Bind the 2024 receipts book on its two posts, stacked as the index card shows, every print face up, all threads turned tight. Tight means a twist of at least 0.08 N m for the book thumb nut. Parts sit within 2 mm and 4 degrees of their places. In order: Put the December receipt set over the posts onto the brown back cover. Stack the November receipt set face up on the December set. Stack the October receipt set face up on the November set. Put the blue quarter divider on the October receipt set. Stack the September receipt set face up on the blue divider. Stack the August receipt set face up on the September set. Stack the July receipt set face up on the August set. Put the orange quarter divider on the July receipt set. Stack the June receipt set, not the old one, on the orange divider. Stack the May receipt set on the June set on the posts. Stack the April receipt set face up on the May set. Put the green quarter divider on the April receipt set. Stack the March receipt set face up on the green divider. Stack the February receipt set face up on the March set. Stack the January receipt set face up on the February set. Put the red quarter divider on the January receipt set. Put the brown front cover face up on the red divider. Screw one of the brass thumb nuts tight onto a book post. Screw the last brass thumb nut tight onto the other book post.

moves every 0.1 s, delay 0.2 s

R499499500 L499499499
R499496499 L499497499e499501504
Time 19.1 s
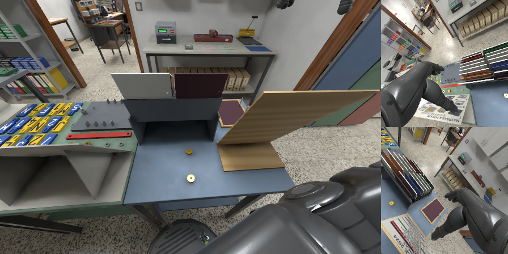C546 R557501337500600500456500590096t515488623i521606624m504606625r487607622l472604602e611504277 L456500323500600500544500410096t515512623i521394624m504394625r487393622l472396602e420487247 E474543

R499490498e501492497 L499491498e497501510
R499483497e501483495 L499483498e497498514
R499476498501500500500e501476495 L499476498e500494515
R499471499e499472495 L499472499e503490514
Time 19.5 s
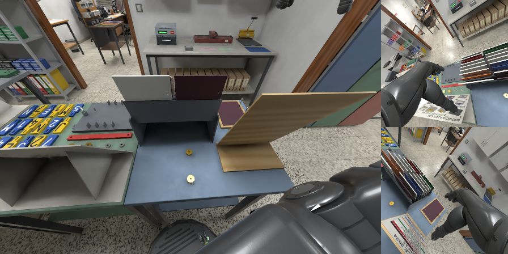C546 R557501338500600500456500590096t515488623i521606624m504606625r487607622l472604602e610505278 L456500323500600500544500410096t515512623i521394624m504394625r487393622l472396602e419489249 E474543

R499472500e499472496 L499473500e504488512
R499475500e500473497 L499475500e504486509
R499476501e500475498 L499477501e503486508
R498477501e500475498 L498478501e503485507
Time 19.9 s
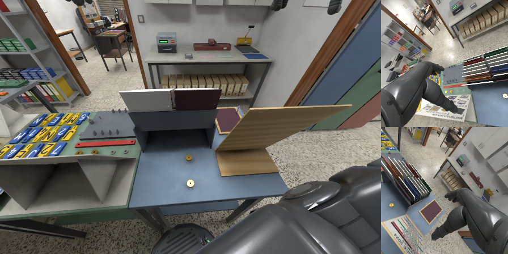C544 R555500341499600501455499590096t515488623i521606624m504606625r487607622l472604602e608504279 L454499327500600500544500410096t515512623i521394624m504394625r487393622l472396602e418496258 E474543

R498477500e500476498 L498478501e503486507
R498478500e500477499 L498478500e503486507
R498478500e500477499 L499478500e503487508
R498478500499500500500e500477499 L498479500e503487509
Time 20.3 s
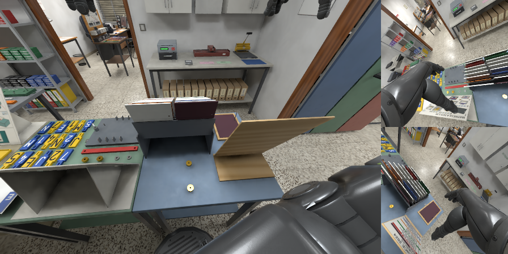C543 R554501344500600501455499590096t515488623i521606624m504606625r487607622l472604602e607504281 L453499330500600500544500410096t515512623i521394624m504394625r487393622l472396602e418499263 E474543

R498481500e502479500 L498482501e501488508
R498487501e504485500 L498488500e498489505
L499495500
hold
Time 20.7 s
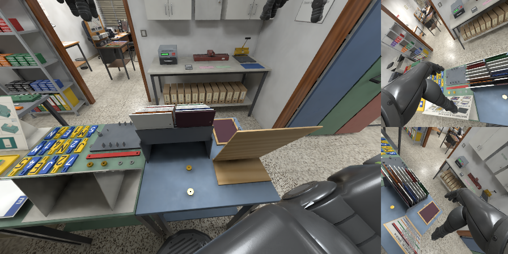C542 R553502345500600500455500590096t515488623i521606624m504606625r487607622l472604602e606503282 L452501331500600500544500410096t515512623i521394624m504394625r487393622l472396602e418504268 E474543

hold
hold
hold
hold
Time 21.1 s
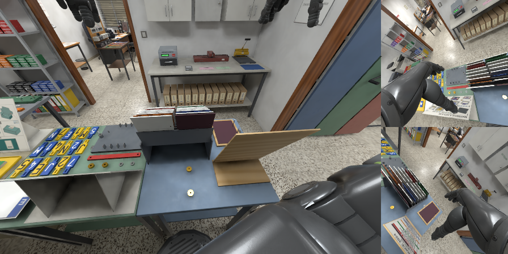C542 R553503346499600500455500590096t515488623i521606624m504606625r487607622l472604602e607503282 L452502331500600500544500410096t515512623i521394624m504394625r487393622l472396602e417504268 E474543

hold
Li501500500r500513502l500503502
R499499499 Li502500500m501500500r500546492l502524507
Li502500500m502500500r502561468l506556494
Lr503549450l507560465
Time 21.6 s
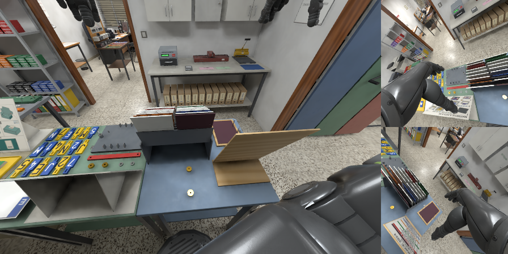C542 R553503346499600500455500590096t515488623i521606624m504606625r487607622l472604602e607503282 L452502331500600500544500410096t515512623i521394624m504394625r488396622l472396603e417504268 E474543

Lr502520455l504537454
Ll501509465
Lr500500492
Lr500500498
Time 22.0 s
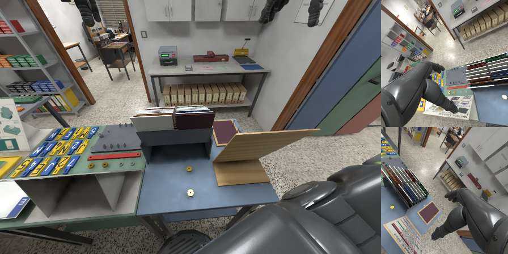C542 R553503346499600500455500590096t515488623i521606624m504606625r487607622l472604602e607503282 L452502331500600500544500410096t515512623i523394624m506394625r490460582l478460584e417504268 E474543

Lr500500499l501500498
Ri501500500r500487501l500497502
Ri502500500m501500500r500460494l502476507
Ri502500500m502500500r502439468l506444494
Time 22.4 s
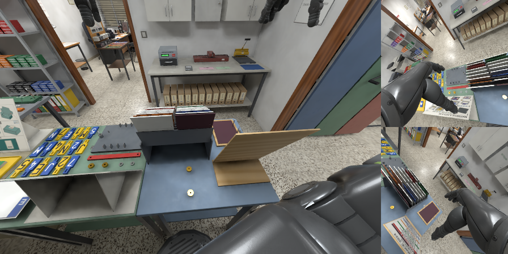C542 R553503346499600500455500590096t515488623i521606624m504606625r487607622l472604602e607503282 L452502331500600500544500410096t515512623i523394624m506394625r490460567l478461560e417504268 E474543

Rm502500500r503450451l507440465
Rr502476457l504463454
Rr501495479l501492467
Rl500501486
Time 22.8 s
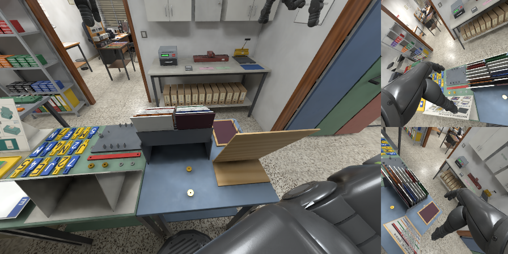C542 R553503346499600500455500590096t515488623i523606624m506606625r490541582l478540584e607503282 L452502331500600500544500410096t515512623i523394624m506394625r490460566l479461560e417504268 E474543

Rr500500495l501501495
Rr500501495 E512501
E538503
E572505
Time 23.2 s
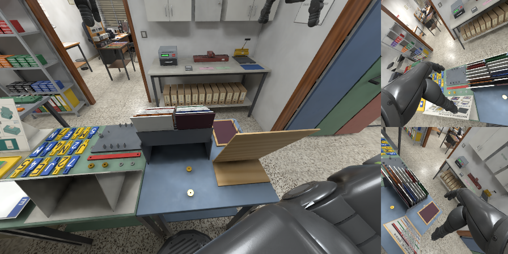C542 R553503346499600500455500590096t515488623i523606624m506606625r490539570l479539561e607503282 L452502331500600500544500410096t515512623i523394624m506394625r490460566l479461560e417504268 E474543

E599507
E609507
E598507
E569505
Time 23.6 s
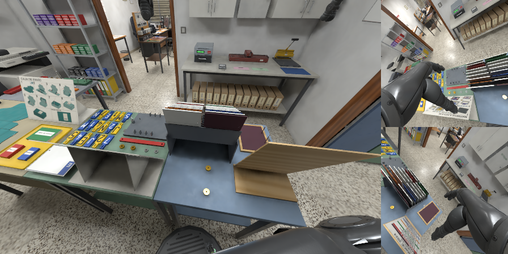C543 R584503325499600500484500599096t515488623i523606624m506606625r490540566l479539560e617503248 L483502341500600500516500401096t515512623i523394624m506394625r490460566l479461560e432503291 E491544

hold
hold
hold
hold
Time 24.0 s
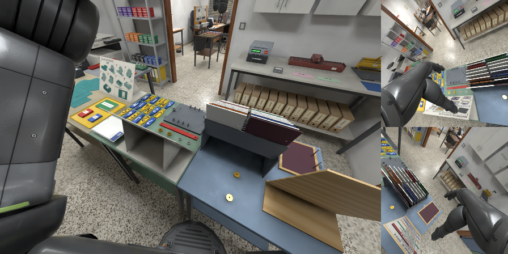C545 R607502297499600500513500599096t515488623i523606624m506606625r490540566l479539560e617502214 L516501341500600500487500401096t515512623i523394624m506394625r490460566l479461560e452503308 E508545

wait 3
B500499497
B499497489
B498494478
B497490467
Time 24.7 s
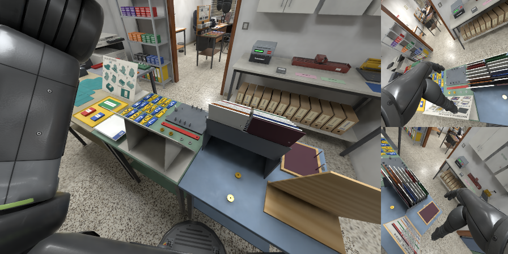C545 R608502296499600500514500599096t515488623i523606624m506606625r490540566l479539560e617502212 L517501341500600500486500401096t515512623i523394624m506394625r490460566l479461560e453503308 E508545

B496487458
B495485449
B494483442
B493481435
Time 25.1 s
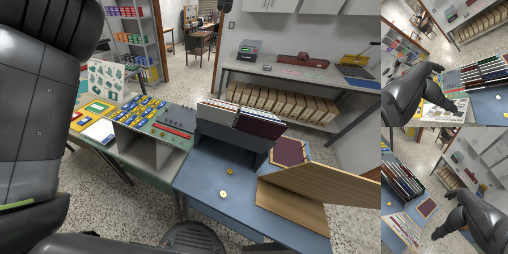C545 R608502296500600500514500599096t515488623i523606624m506606625r490540566l479539560e618502212 L517501341500600500486500401096t515512623i523394624m506394625r490460566l479461560e454503308 E508545

B492479429
B491478423
B491477420
B491477418
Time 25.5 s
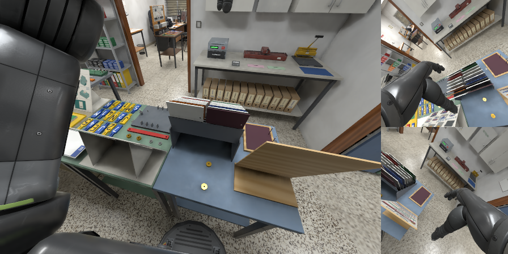C545 R608503296499600500514500599096t515488623i523606624m506606625r490540566l479539560e617502212 L517501341500600500486500401096t515512623i523394624m506394625r490460566l479461560e453503308 E508545

B491476417
B491477419
B492477421
B492479425
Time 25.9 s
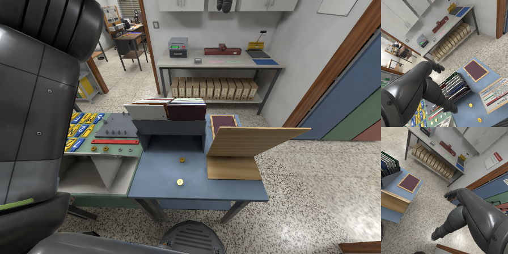C545 R608503296499600500514500599096t515488623i523606624m506606625r490540566l479539560e617502212 L517501341500600500486500401096t515512623i523394624m506394625r490460566l479461560e452503308 E508545

R497498500500500499500 B492480430
B493482437
B495483444
B496486453
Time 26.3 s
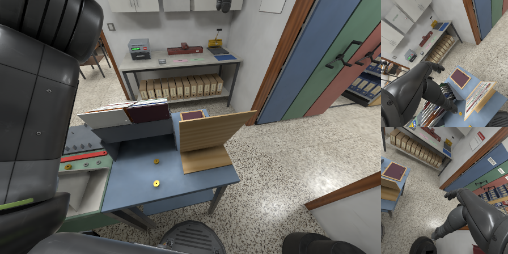C545 R608503296499600500514500599096t515488623i523606624m506606625r490540566l479539560e616502212 L516501341500600500486500401096t515512623i523394624m506394625r490460566l479461560e452503308 E508545

B496489461
B497492471
R497499500 B498495481
hold
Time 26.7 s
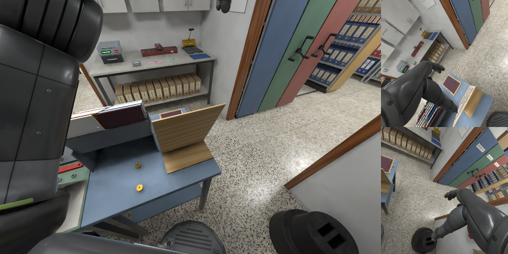C545 R608502296500600500514500599096t515488623i523606624m506606625r490540566l479539560e616502213 L516501341500600500486500401096t515512623i523394624m506394625r490460566l479461560e452503309 E508545

hold
hold
hold
hold
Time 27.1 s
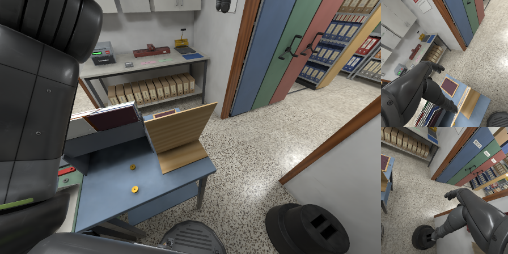C545 R608502296500600500514500599096t515488623i523606624m506606625r490540566l479539560e616502213 L516501341500600500486500401096t515512623i523394624m506394625r490460566l479461560e452503309 E508545

hold
hold
hold
hold
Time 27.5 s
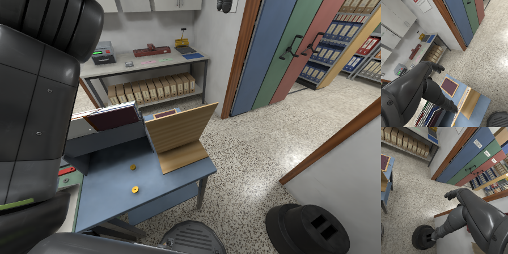C545 R608503296500600500514500599096t515488623i523606624m506606625r490540566l479539560e617502212 L517501341500600500486500401096t515512623i523394624m506394625r490460566l479461560e453503308 E508545

hold
hold
B500499502
B502494507
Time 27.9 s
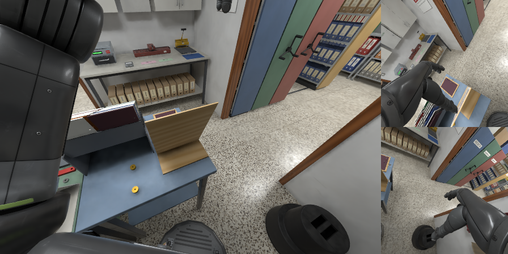C545 R608502296500600500514500599096t515488623i523606624m506606625r490540566l479539560e617502212 L517501341500600500486500401096t515512623i523394624m506394625r490460566l479461560e453503308 E508545

B504486515
B506477524
B508470533
B510463540
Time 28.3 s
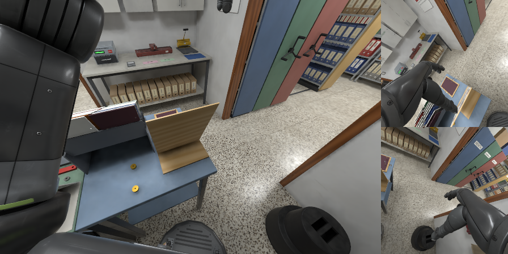C545 R608502296500600500514500599096t515488623i523606624m506606625r490540566l479539560e619502213 L517501341500600500486500401096t515512623i523394624m506394625r490460566l479461560e455503309 E508545

B512458547
B513453552
B515449556
B516446560
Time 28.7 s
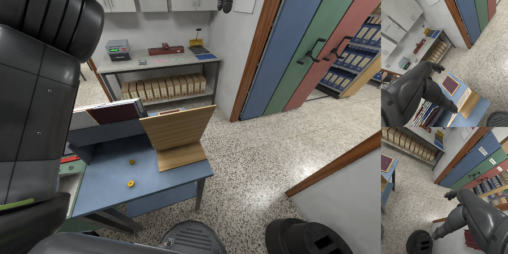C545 R608502296500600500514500599096t515488623i523606624m506606625r490540566l479539560e617502213 L517501341500600500486500401096t515512623i523394624m506394625r490460566l479461560e453503309 E508545

B517444562
B517444562
B517445561
B516446560
